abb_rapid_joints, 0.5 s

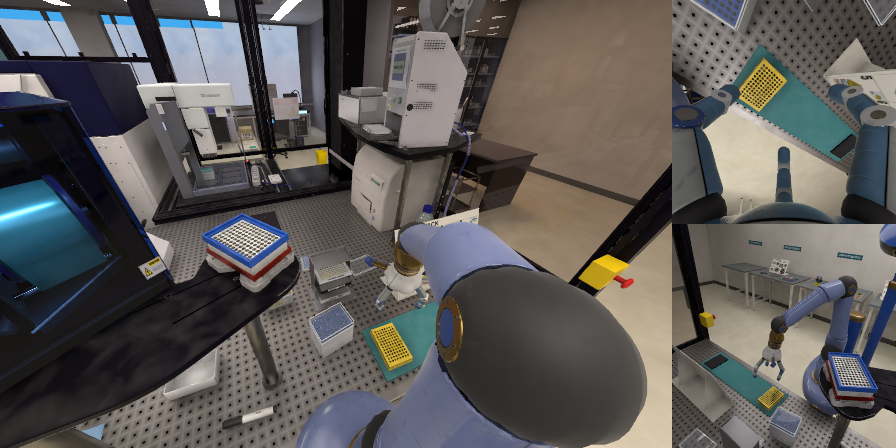R joints 0 -7 -34 129 -5 46 47, 340 -200 232, 18 -10 -98, 19 -97 13, 109, tips 0 -62 147, 54 31 147, -54 31 147. Torso joints 583. Base. Camera 21 117 765, 76 -31 -56, -38 -92 0
MoveAbsJ [-0.5,-7.4,-34.5,128.5,-4.6,45.9,47.3], vmax, fine, tool0;
g_MoveTo 108.5;
Set_thumb [0.0,-62.2,146.7];
Set_index [54.1,31.0,146.7];
Set_middle [-53.9,31.0,146.6];
Set_torso [582.6];
Set_base [0.0,0.0,0.0];

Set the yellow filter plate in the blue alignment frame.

MoveAbsJ [4.6,16.0,-34.5,130.9,16.8,35.0,12.3], vmax, fine, tool0;
g_MoveTo 108.8;
Set_thumb [0.0,-62.0,146.7];
Set_index [54.4,31.2,146.7];
Set_middle [-54.2,31.1,146.6];
Set_base [0.0,-0.1,0.0];
